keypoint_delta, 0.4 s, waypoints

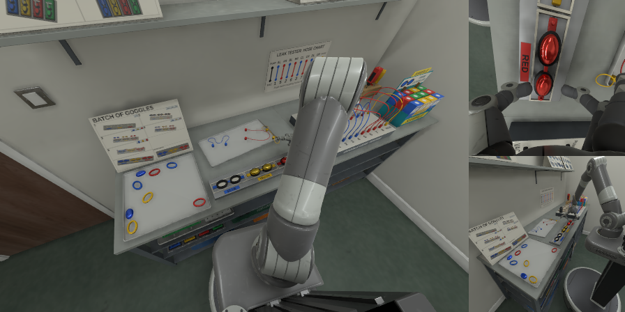R 340 714 586, -6 99 11, -49 -12 86, 51, tips 0 -38 160, 30 124 157, 0 36 162, -30 122 159. Base. Camera 1594, 0 78 62, 100 0 0

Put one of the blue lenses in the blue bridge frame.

R347485486507500508482503477t500500500i500500500m500500500r500503497 B500500500
